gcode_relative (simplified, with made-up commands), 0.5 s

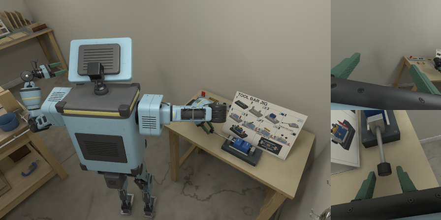R 211 -580 52, -37 -61 -70, -85 52 -1, 46. L 363 434 423, 68 -72 -9, -73 -69 -1, 110. Base. Camera -735 -438 1125, 72 12 -69, 12 -99 -5

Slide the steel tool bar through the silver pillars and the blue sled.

T1 G91 G1 X12.5 Y19.6 Z-0.1 A0.4 B0.1 C0.1 S46.5
